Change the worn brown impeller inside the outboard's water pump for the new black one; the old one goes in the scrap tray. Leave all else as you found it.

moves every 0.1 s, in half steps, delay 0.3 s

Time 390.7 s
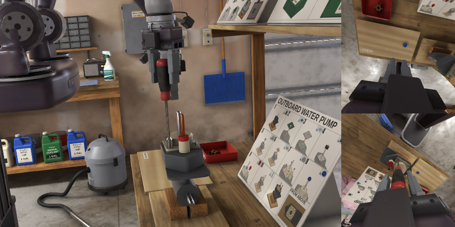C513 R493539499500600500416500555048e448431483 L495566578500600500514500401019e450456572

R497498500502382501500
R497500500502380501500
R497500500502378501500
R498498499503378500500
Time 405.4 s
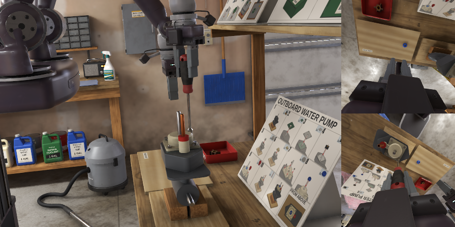C513 R507539518500600500433501574032e458439493 L495566578500600500514500401019e449456572

R499498502498500499517
hold
hold
hold
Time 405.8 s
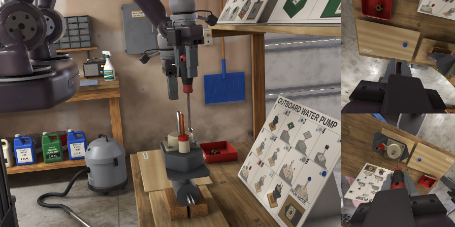C513 R507538518500600500436500577032e458439493 L496566578500600500514500401019e450456572

R497498497500492500500
R495500496502454501500
R495500496502412501500
R497498497502390501500
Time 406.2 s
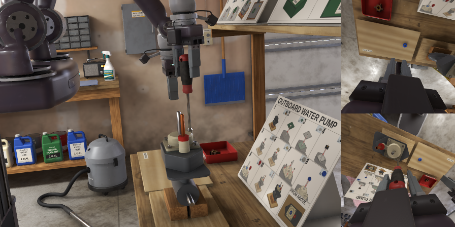C513 R507538519501600499436501577049e458439494 L496566578500600500514500401019e449456572

R498498499502386501500
R498498499502386501500
R497498497502384501500
R497498497500386500500
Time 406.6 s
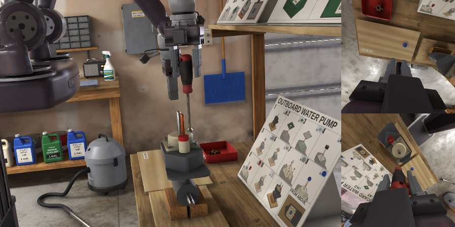C513 R507538518500600500403500525049e458438493 L495566578500600500514500401019e449456572

R497500500500386500500
R497500500500386500500
R497498497500386503500
R497498497500386503500
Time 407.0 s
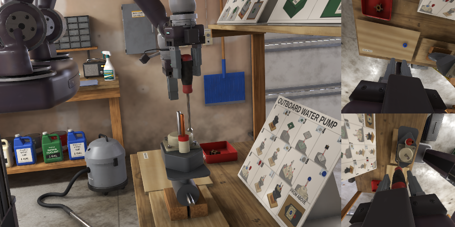C513 R507539518501600500417501445049e458438493 L496566578500600500514500401019e449456572

R498498499502386501500
R497498500500386500500
R497498500500386500500
R497498500502386501500
